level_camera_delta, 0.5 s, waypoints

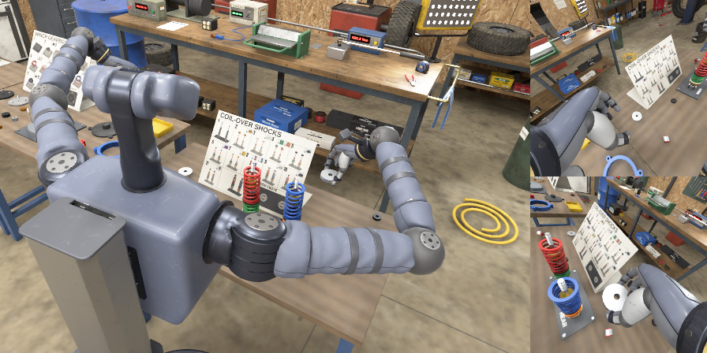R 233 649 897, -33 94 -6, -18 0 98, 34, tips 15 13 124, 15 79 125, 6 45 62, -10 43 56, -22 42 51. L -434 565 1223, 23 92 -32, -80 -1 -60, 28, tips 15 -17 124, 15 -77 125, 6 -43 74, -10 -40 66, -21 -39 59. Base. Camera 1687, 3 60 80, 100 -5 0

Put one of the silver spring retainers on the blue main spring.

R411455467500500501485t503515498i501484498m500500500r500500500l500500500 L500500500500500500501t500500500i500500500m500499499r500500500l500500500 B500500500
